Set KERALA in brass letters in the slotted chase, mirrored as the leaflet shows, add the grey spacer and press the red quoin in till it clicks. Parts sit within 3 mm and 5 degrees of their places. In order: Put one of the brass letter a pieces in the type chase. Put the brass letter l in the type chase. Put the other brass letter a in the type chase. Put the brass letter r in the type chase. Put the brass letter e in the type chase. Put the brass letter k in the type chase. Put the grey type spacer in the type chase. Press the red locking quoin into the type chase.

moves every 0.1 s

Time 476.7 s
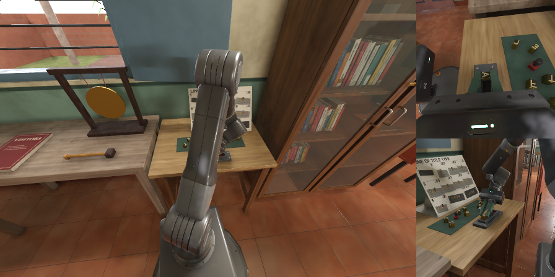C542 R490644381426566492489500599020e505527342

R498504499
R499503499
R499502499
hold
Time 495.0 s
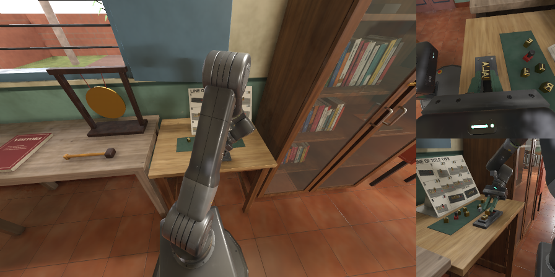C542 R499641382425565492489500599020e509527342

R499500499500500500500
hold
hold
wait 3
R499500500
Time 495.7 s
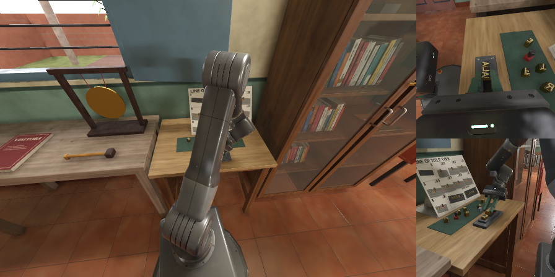C542 R499641382425565492489500599020e509528342

R499503500
R498505500
R498505499
R497504499
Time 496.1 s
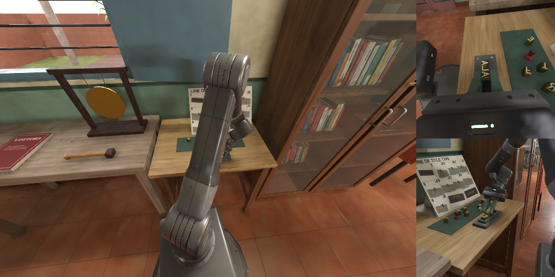C542 R498643382425565492489500599020e509528343

R497504499
R498504499
R499504499
R499503499
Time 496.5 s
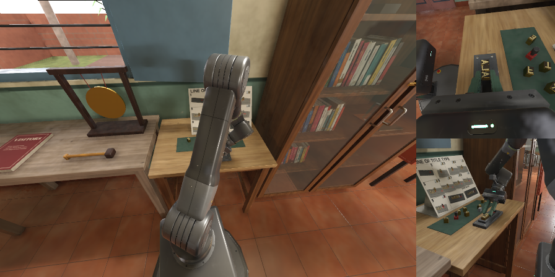C542 R498646382425565492489500599020e510529344

hold
hold
R499500499501500500511
hold
hold
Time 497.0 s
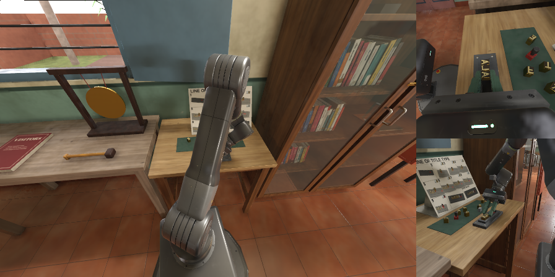C542 R498646382425565492489500599020e510529345

hold
hold
hold
R499498499
R499493499
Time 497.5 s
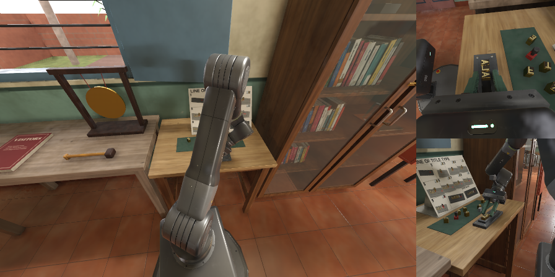C542 R498645382425565492489500599031e510529344

R499488500500501500500
R499482500499503500500
R500480501498508501500
R500483503497517503500
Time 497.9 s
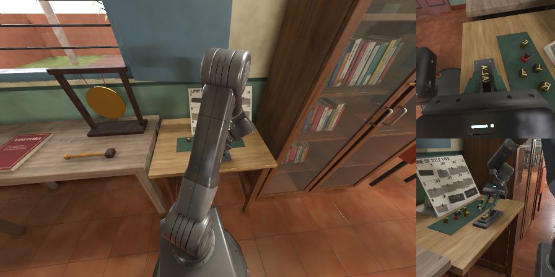C542 R498638382424564498498502600031e508526340

R500489506495525504500
R500495509493531505500
R501498510492536506500
R501499511492538506500
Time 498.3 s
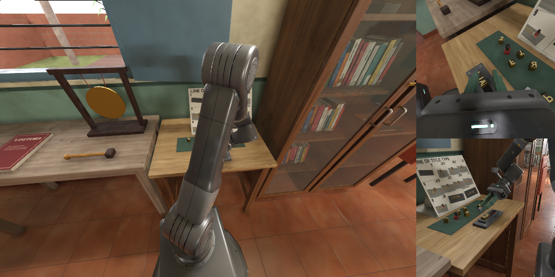C542 R498636386424560524538512592031e509522332

R501499512492538506500
R501499514492539504500
R501499515493539502500
R500499516494537499500
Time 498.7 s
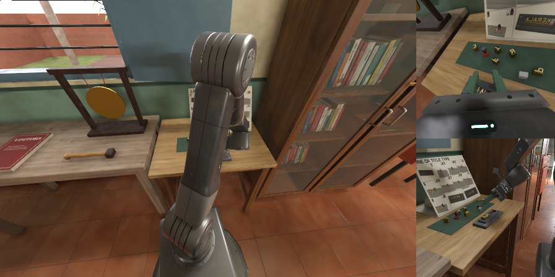C542 R499636393447561559584525548031e505517324

R501500519495535494500
R502500521498531487500
R502500520500525481500
R501499518500517476500
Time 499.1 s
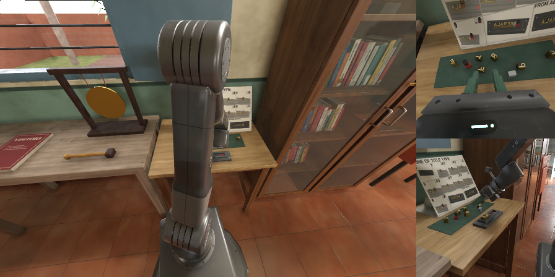C542 R500637401484568571599511511031e493513317

R501499516500512474500
R501498517502509473500
R501498517502510476500
R500498517503515484500
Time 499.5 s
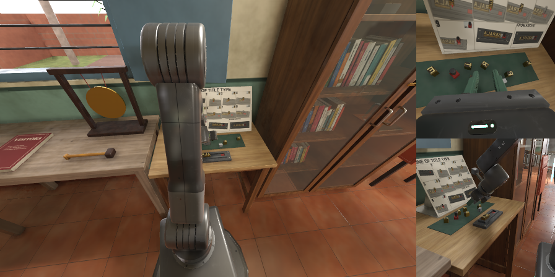C542 R501636408521566572597475494031e485514321

R500499517504521494500
R501502516506528505500
R501506513508531513500
R501510511508528516500
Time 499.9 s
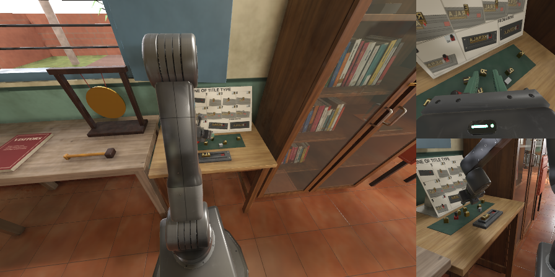C542 R501638415547563562586484451031e480518331

R501512508507523515500
R501511505505516511500
R500508503503509507500
R500504501502504503500
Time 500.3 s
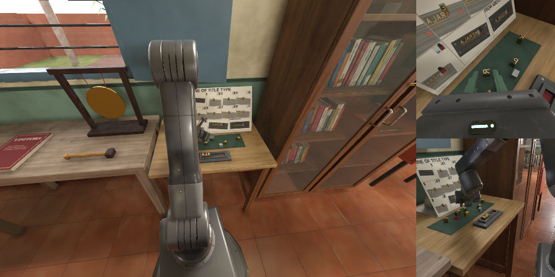C542 R501642417550566556575499434031e480521337

hold
hold
hold
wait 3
R505504503
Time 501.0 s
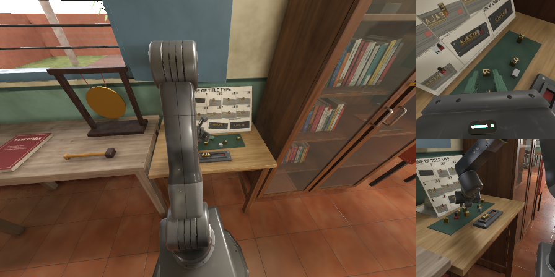C542 R501643418550566556575500433031e480522338

R510509508
R511511510
R508510508500500501500
R505507505
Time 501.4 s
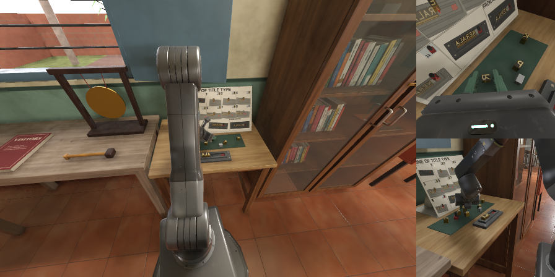C542 R505648422549567556575500433031e481525343

R503504503
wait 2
R500499499
hold
R500499499500500500483
hold
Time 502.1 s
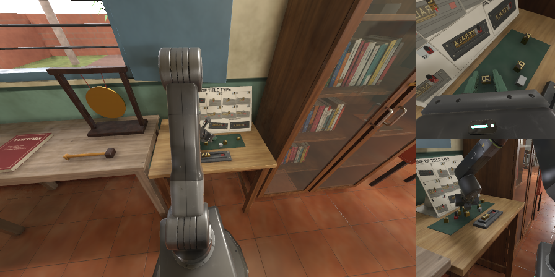C542 R506648422549567556575500433031e482526345

hold
hold
hold
hold
R500498499
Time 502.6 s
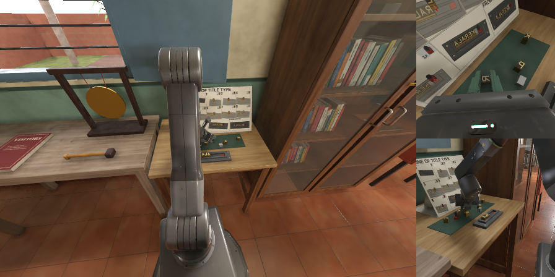C542 R506648422549567556575500433020e482526345

R500494499
R500489499
R500483497500501500500
R500479493500504500500
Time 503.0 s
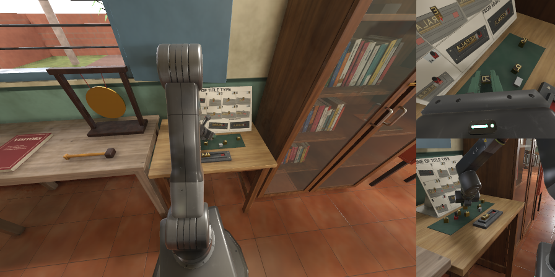C542 R506643421550567555574500432020e482524341

R500477480500510500500
R500480464500517500500
R501486448500526499500
R502493438500532499500
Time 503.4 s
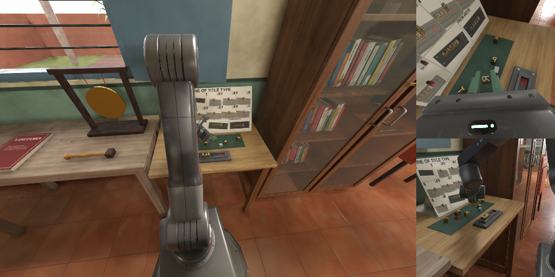C542 R506636405564567538551500414020e480519332

R501499437499533500500
R501504444499531500500
R501509460499523500500
R501512476499514500500
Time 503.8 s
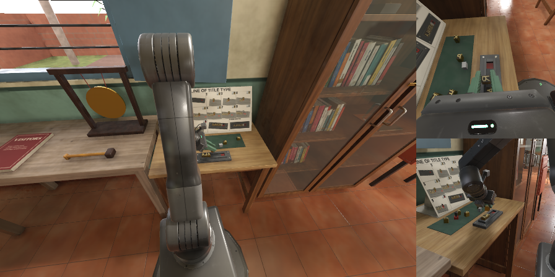C542 R507638384574567511515500401020e478518331

R501511489500507500500
R501509496
R500505499
hold
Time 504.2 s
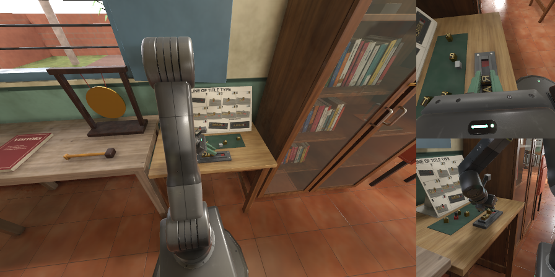C542 R507642383574567508511500401020e478520334

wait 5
R499500499
R498502499
R498504499500500499500
R498505499
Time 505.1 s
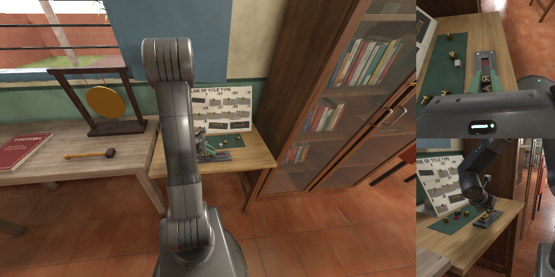C542 R506643383574566508511500401020e477521336

R498505499
R498504499
R499504499
R499503499
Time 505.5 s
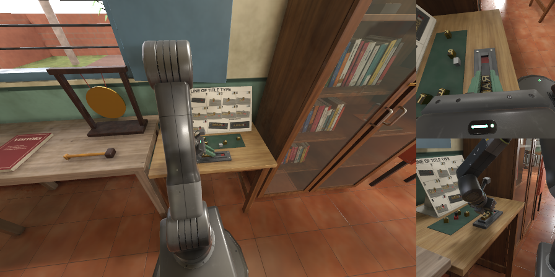C542 R506645383575566508511500401020e476522338

R499502499
hold
R500500500
hold
R500500499
R500500499500500500511
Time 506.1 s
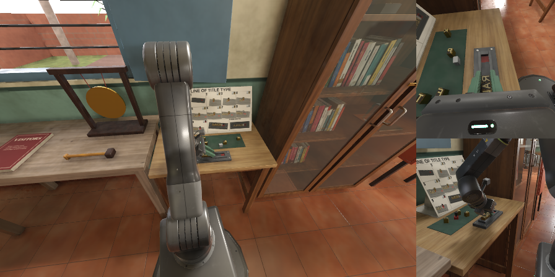C542 R505646383574566508511500401020e476522338

hold
hold
hold
hold
R500495499
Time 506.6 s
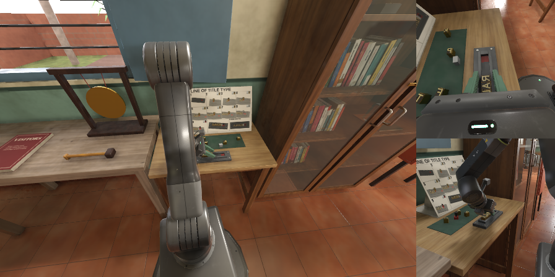C542 R505646383575566508511500401031e476522339

R500491499
R498485501500499500500
R494482504500497500500
R484482512500492500500
